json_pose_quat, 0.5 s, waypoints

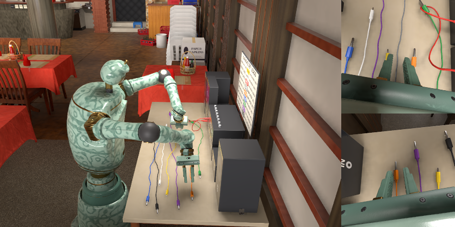R 547 -310 86, 10 -60 -79, -98 -18 1, 24. L 485 258 80, 3 60 -80, 100 -6 -1, 24. Base. Camera 518 -1492 1013, -5 90 -43, 100 5 0
{"right": {"position": [0.547, -0.310, 0.086], "rotation": [0.212, 0.728, -0.605, 0.244], "gripper": 0.024}, "left": {"position": [0.485, 0.258, 0.080], "rotation": [0.221, -0.692, -0.648, -0.230], "gripper": 0.024}, "base": [0.000, 0.000, 0.000]}

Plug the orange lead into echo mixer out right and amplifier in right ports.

{"right": {"position": [0.562, -0.330, 0.062], "rotation": [0.227, 0.692, -0.644, 0.237]}, "left": {"position": [0.504, 0.267, 0.063], "rotation": [0.239, -0.645, -0.692, -0.219]}}
